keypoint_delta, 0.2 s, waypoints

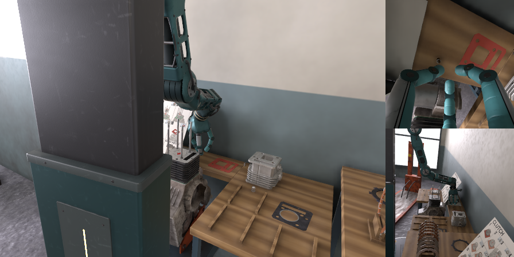R 58 419 970, 15 98 8, 78 -7 -63, 24, tips 0 -20 152, 17 10 152, -18 10 153. Base. Camera 485, 1 32 95, 100 -4 0

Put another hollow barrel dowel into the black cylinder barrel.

R503504521473501493471506477t500500500i500500500m500500500 B500500500
